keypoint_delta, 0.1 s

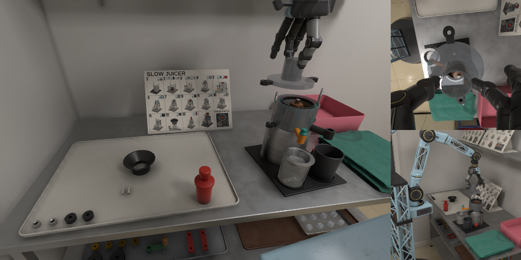R 307 109 624, 0 100 -1, -4 1 100, 52, tips 0 -39 175, 30 95 176, 0 37 178, -30 95 176. Camera 500, 1 51 86, 100 -1 0

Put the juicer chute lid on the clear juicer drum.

R539502510501501517501500487t500522494i500500500m500466489r500500500
